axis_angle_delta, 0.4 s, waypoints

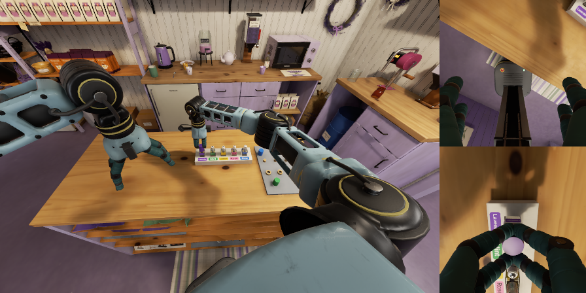R 587 -234 105, 0 0 -100, 86 -50 0, 0, tips 19 -4 131, 19 7 131, -19 4 130, -19 -3 130. L 409 8 313, 0 0 -100, 0 -100 0, 112, tips 19 66 131, 19 -66 131, -19 -66 131, -19 66 131. Head -33 47. Camera 112 -36 637, 57 -37 -73, -54 -84 0

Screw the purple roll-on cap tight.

right position: 0.0 0.0 -0.1; rotation: 0.00 0.00 -1.00 62.0; thumb: -0.1 1.3 -0.7; index: 0.0 -1.9 -1.0; middle: 0.0 -1.6 -0.9; ring: 0.0 1.5 -0.9
left position: 0.0 0.0 0.0; rotation: 0.35 0.02 0.94 0.1
